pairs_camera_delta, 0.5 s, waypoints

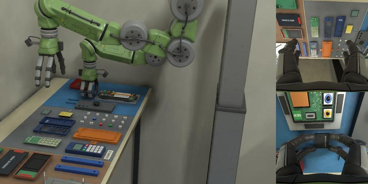R -233 22 1973, -5 93 36, -20 35 -92, 32, tips 18 -24 131, 18 24 131, -18 23 131, -18 -24 131. L -317 -55 1491, -4 93 36, 20 -35 92, 126, tips 18 74 147, 18 -74 147, -18 -74 147, -18 74 147. Base. Camera 1616, 4 -93 -37

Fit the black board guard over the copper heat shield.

R: position x=+1 y=-21 z=-8 rotation rx=+0.0 ry=+0.2 rz=+0.0 grip=-15 thumb thumb_x=+0 thumb_y=+4 thumb_z=-3 index index_x=+0 index_y=-8 index_z=-3 middle middle_x=+0 middle_y=-8 middle_z=-3 ring ring_x=+0 ring_y=+8 ring_z=-3 | L: position x=+0 y=+0 z=+0 | base forward=+0 left=+0 turn_left=+0.0
